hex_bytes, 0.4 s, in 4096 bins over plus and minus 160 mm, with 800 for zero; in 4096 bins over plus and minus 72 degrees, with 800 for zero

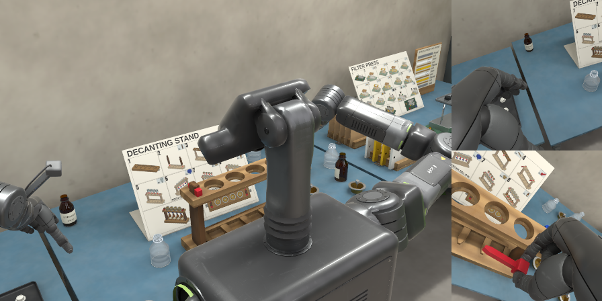R 175 613 1152, 0 100 0, -44 0 90, 5, tips 17 33 124, 17 61 125, 7 45 62, -10 43 56, -22 41 51. L -367 562 758, 35 91 24, 56 0 -83, 96, tips 15 9 124, 21 -103 125, 4 -103 126, -13 -104 122, -27 -100 105. Base. Camera 910, -2 45 89, 100 4 0

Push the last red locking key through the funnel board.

72D8728727FD7F89D4FFF800800800800800800800800800800800800800800800800800800800800800000800800800800800800800800800800800800800800800800800800
